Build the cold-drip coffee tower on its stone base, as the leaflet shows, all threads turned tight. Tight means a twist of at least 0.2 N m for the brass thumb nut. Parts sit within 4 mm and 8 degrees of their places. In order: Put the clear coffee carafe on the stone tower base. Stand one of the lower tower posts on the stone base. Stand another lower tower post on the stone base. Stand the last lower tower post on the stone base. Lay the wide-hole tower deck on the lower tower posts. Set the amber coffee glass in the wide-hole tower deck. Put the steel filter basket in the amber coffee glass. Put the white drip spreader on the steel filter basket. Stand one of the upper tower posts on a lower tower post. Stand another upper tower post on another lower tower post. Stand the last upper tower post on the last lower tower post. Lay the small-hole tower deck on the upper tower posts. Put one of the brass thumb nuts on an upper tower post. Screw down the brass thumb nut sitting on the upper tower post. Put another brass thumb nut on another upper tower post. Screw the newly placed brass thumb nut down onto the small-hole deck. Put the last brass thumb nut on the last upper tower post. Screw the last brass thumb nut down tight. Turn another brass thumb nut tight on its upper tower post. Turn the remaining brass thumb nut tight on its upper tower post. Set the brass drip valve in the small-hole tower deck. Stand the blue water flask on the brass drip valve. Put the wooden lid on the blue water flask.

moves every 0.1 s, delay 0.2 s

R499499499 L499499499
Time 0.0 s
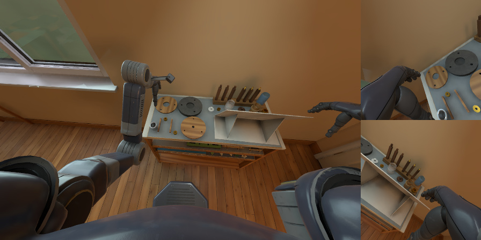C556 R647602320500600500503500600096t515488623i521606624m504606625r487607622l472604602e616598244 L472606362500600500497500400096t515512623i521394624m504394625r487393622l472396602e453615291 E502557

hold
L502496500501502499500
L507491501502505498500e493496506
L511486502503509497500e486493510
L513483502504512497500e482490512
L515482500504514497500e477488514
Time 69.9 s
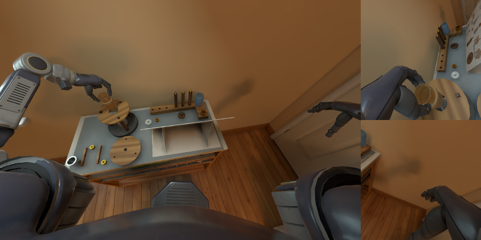C556 R648602320500600500503500600096t515488623i521606624m504606625r487607622l472604602e616598245 L405608358501600500437500423043t515484625i524426626m506426625r490457556l478458551e379571264 E502557

L500506499
hold
hold
hold
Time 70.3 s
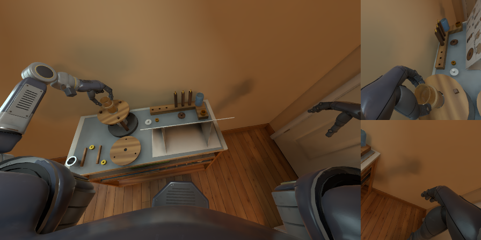C556 R648602320500600500503500600096t515488623i521606624m504606625r487607622l472604602e616598244 L405612358501600500437500423043t515484625i524426626m506426625r490457556l478458551e380574264 E502557

L501499499
L502500499
L502501499
L501502499
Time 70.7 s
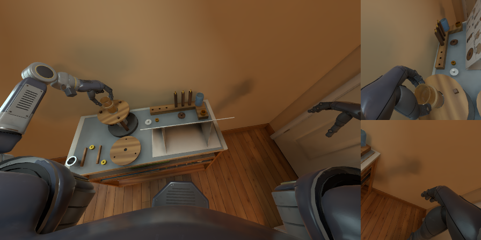C556 R648602320500600500503500600096t515488623i521606624m504606625r487607622l472604602e616598244 L405612358501600500437500423043t515484625i524426626m506426625r490457556l478458551e380574264 E502557

L500502499
hold
L499501499
hold
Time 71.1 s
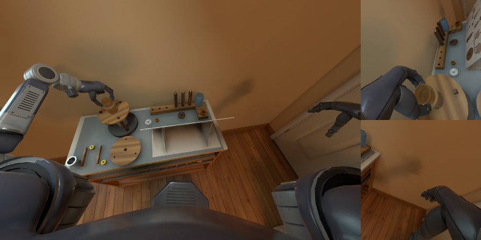C556 R648602320500600500503500600096t515488623i521606624m504606625r487607622l472604602e616598244 L405613358501600500437500423043t515484625i524426626m506426625r490457556l478458551e380574264 E502557

L500501499
L500502499
L500503500
L500504500499500500500e500498502
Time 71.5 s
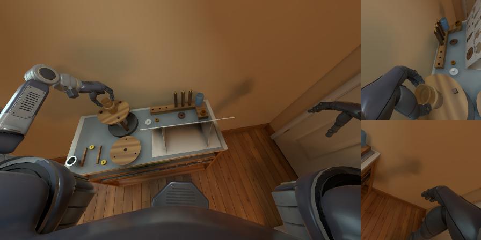C556 R648602320500600500503500600096t515488623i521606624m504606625r487607622l472604602e616598244 L405614358501600500437500423043t515484625i524426626m506426625r490457556l478458551e380575264 E502557

L500505499e500498502
L500505499t500485497
L500505499
L500505498
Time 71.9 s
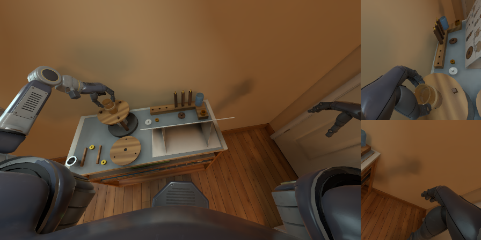C556 R648602320500600500503500600096t515488623i521606624m504606625r487607622l472604602e616598244 L405617358501600499437499423043t515484625i524426626m506426625r490457556l478458551e380575264 E502557

L500505498
L500504499
L500504499
L500505499
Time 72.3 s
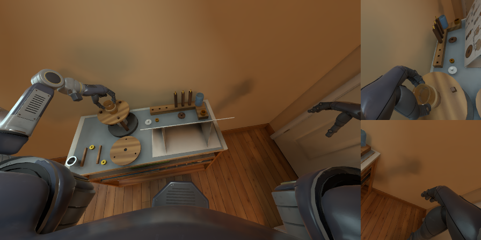C556 R648602320500600500503500600096t515488623i521606624m504606625r487607622l472604602e616598244 L405619358501600499437499423043t515484624i524426626m506426625r490457556l478458551e381576264 E502557

L500505499
L500505499
L500505499
L500504499
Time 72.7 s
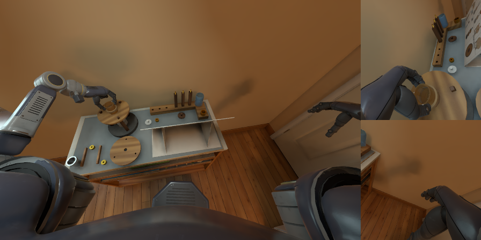C556 R648602320500600500503500600096t515488623i521606624m504606625r487607622l472604602e616598244 L405622358501600499437499423043t515484624i524426626m506426625r490457556l478458551e381578264 E502557

L500504499
L500505499
L500505499
L500505499
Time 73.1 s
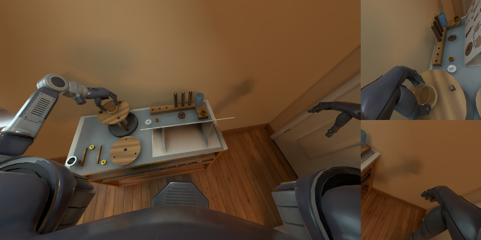C556 R648602320500600500503500600096t515488623i521606624m504606625r487607622l472604602e616598244 L405624358500600499437499423043t515484624i524426626m506426625r490457556l478458551e382579264 E502557

L500503498
L500501498
hold
hold
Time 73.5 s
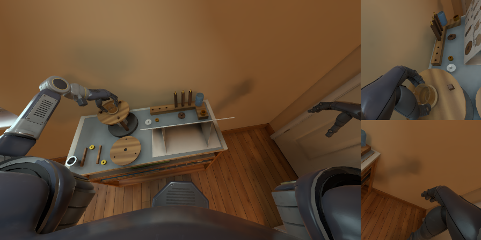C556 R648602320500600500503500600096t515488623i521606624m504606625r487607622l472604602e616598244 L405626358501600499437499423043t515484624i524426626m506426625r490457556l478458551e382580264 E502557

E508499
E531498
E558496
E576495
E572495
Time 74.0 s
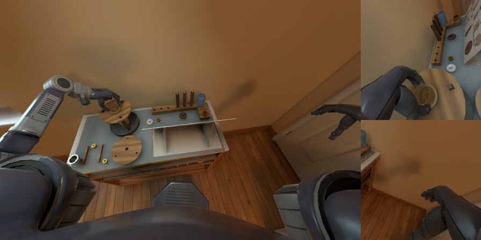C556 R654602310500600500510500600096t515488623i521606624m504606625r487607622l472604602e617598236 L414626364501600499431499427043t515484624i524426626m506426625r490457556l478458551e384580272 E506556

E549496
Lt502485497i498508498m501508498
hold
hold
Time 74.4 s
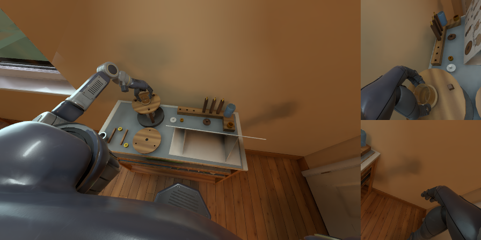C555 R669602263500600500538500593096t515488623i521606624m504606625r487607622l472604602e613598203 L455626384500600499413499450043t515484624i523426626m506426625r490457556l478458551e400581304 E523555

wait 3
Lt501488499i500505499m500505499
Lt500496500i500502500m500502500
Lt500501500i500499500m500499500
Lt500502500i499498500m500498500
Lt500503500i499497500m500497500
